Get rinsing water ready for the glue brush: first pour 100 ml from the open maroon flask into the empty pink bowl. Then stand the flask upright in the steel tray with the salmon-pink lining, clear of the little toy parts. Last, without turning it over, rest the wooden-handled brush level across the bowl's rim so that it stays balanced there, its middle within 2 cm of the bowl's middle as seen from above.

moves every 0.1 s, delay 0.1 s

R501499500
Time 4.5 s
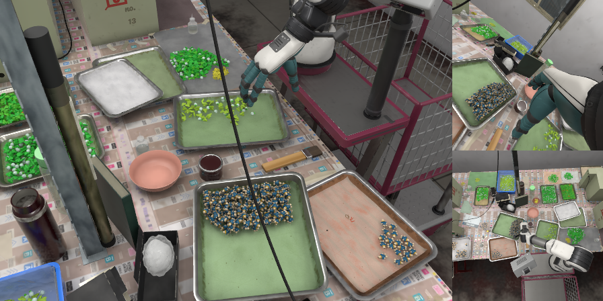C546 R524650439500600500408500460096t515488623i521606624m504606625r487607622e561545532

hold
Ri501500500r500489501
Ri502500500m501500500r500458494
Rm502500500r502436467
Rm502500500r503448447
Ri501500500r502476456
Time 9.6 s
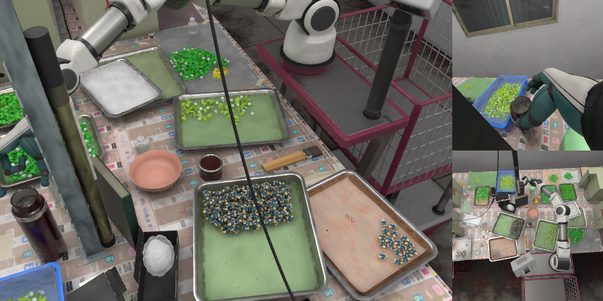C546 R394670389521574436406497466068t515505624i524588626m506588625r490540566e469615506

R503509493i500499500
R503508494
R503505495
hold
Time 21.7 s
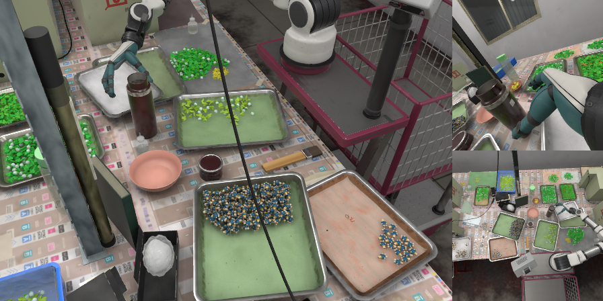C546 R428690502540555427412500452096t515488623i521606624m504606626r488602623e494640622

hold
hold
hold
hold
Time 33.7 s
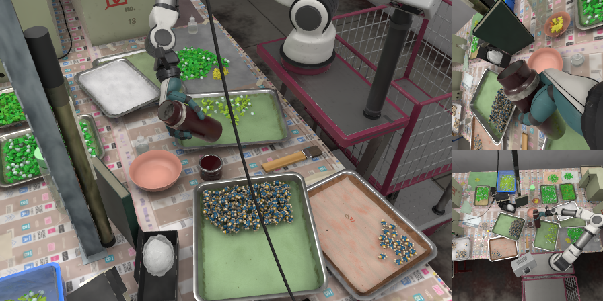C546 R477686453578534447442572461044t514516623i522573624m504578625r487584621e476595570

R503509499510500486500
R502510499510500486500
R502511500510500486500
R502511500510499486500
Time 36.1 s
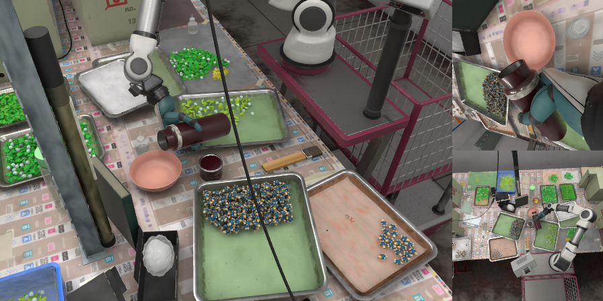C546 R478696453588511453480597486044t515517623i521573624m504578625r487583621e468603553

hold
hold
hold
R500499498501503499500
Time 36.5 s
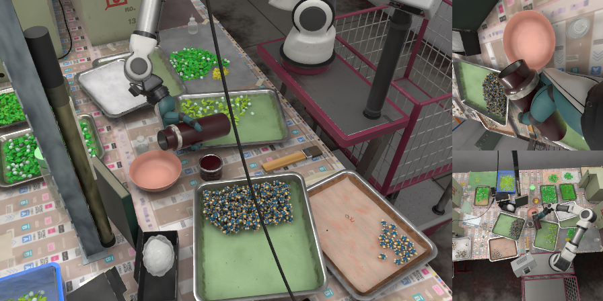C546 R478696453588511453480597486044t515517623i521573624m504578625r487583621e468603553

R500501497502505497500
R500502498502504497500
R501501499502502497500
R501501500502501497500
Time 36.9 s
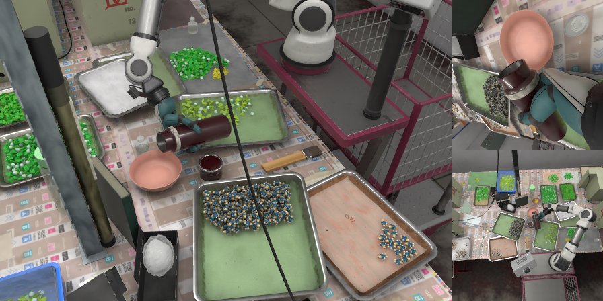C546 R478697453586509449483598489044t515517623i521573624m504578625r487583621e467604553

R501501499502500497500
R501500499503500497500
R501498499503500497500t503536491m501487496
R501496500502500497500
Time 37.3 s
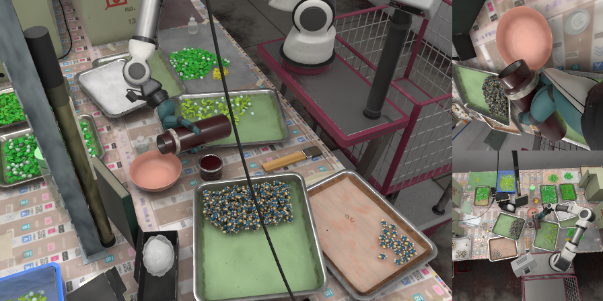C546 R478698452586507449488599492044t515517623i520573624m504578625r487583621e467606552

R500495500502500498500
R500495499503500498500
R501496499503499497500
R501496499502499497500
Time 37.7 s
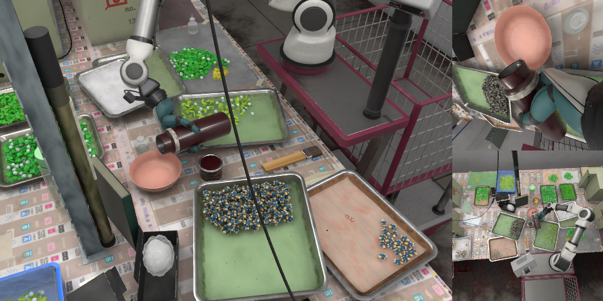C546 R477697452586505449491599495044t515517623i521573624m505577625r487583621e467605550

R501496499502500497500
R501495499502500497500
R501495499502500497500
R500496499502500497500
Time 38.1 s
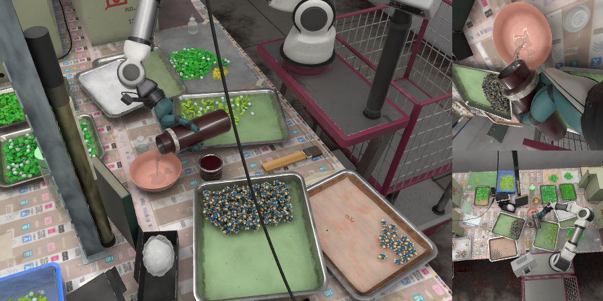C546 R477696452586502450496600497044t515517623i521573624m505577625r487583621e466606549

R500496499503500498500
R501497500502500499500
hold
R501498500
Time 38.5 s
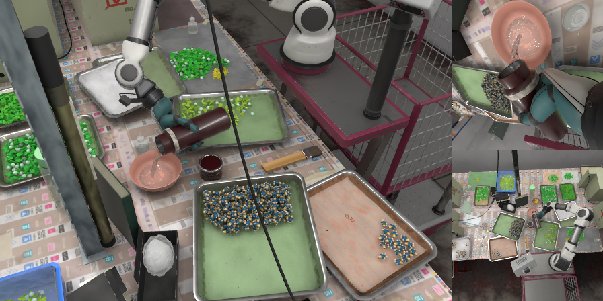C546 R477695452586501450499600499044t515517623i520573624m505577625r487583621e466606548

hold
hold
hold
hold
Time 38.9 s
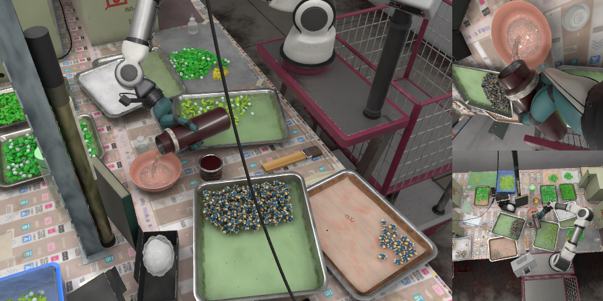C546 R477695452586501450499600499044t515517623i520573624m505577625r487583621e466606548

hold
hold
hold
Rt505536491i500479496m500487496
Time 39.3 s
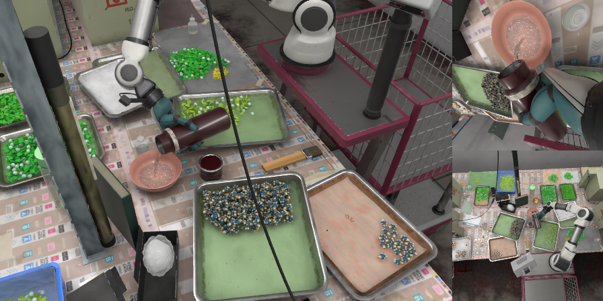C546 R477695452586501450499600499044t515517623i520573624m505577625r487583621e466606548

hold
hold
hold
hold
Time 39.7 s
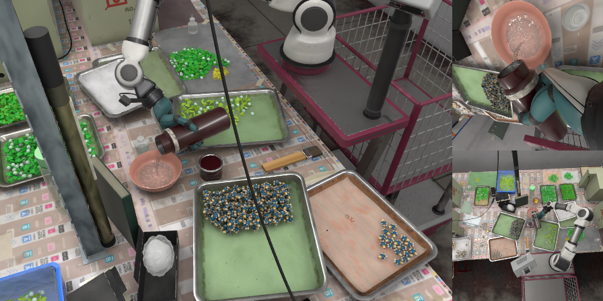C546 R477695452586501450499600499044t515516623i521573625m505577625r487583621e466606548

R501499500500500501500
R502502500497500504500
R503505500495500508500
R503503501494500510500
